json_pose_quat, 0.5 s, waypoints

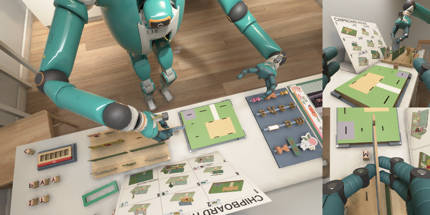R 536 -199 947, 23 49 -84, 95 -30 9, 0, tips 0 -7 145, 12 8 146, -12 7 146. L 552 200 949, 25 -95 18, -97 -26 -4, 105, tips 0 61 146, 12 -61 146, -12 -60 146. Base. Camera 651 -266 1524, -33 15 -93, 49 87 -3
{"right": {"position": [0.536, -0.199, 0.947], "rotation": [0.131, -0.766, -0.578, -0.249], "gripper": 0.000, "thumb": [0.000, -0.007, 0.145], "index": [0.012, 0.008, 0.146], "middle": [-0.012, 0.007, 0.146]}, "left": {"position": [0.552, 0.200, 0.949], "rotation": [0.458, 0.496, -0.402, 0.619], "gripper": 0.105, "thumb": [0.000, 0.061, 0.146], "index": [0.012, -0.061, 0.146], "middle": [-0.012, -0.060, 0.146]}, "base": [0.000, 0.000, 0.000]}

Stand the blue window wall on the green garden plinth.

{"right": {"position": [0.625, -0.038, 0.925], "rotation": [0.130, -0.765, -0.578, -0.251], "thumb": [0.000, 0.009, 0.136], "index": [0.012, -0.005, 0.140], "middle": [-0.012, -0.005, 0.140]}, "left": {"rotation": [0.457, 0.496, -0.403, 0.619], "middle": [-0.012, -0.061, 0.146]}}
